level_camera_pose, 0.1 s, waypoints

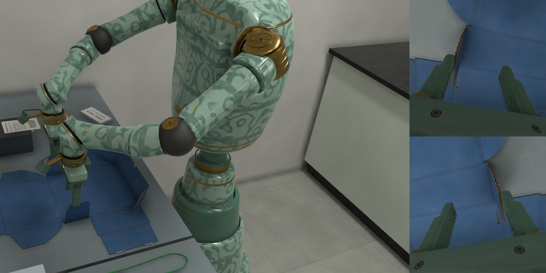R -356 858 1195, 4 100 -7, -45 8 89, 59. L -265 858 1024, -5 100 7, -47 -9 88, 58. Base. Camera 945, 6 52 85, 99 -12 0
R411714549504600493455508589059 L434714506495600507453491588058 B500500500

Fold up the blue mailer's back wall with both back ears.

R414718544515595472456532584028 L431718512486594530456467583028 B501500500
